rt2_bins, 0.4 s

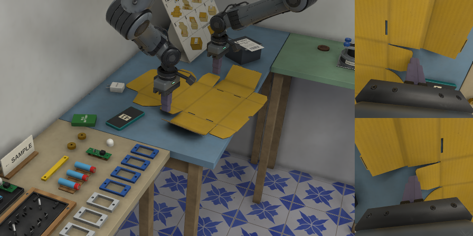R 427 -201 41, 0 0 -100, -36 93 0, 0. L 298 138 42, 0 1 -100, -35 94 1, 0. Base. Camera -846 955 913, 67 -51 -54, -58 -81 4

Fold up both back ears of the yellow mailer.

0 129 126 106 128 128 128 253 127 130 106 128 128 128 255 128 128 128
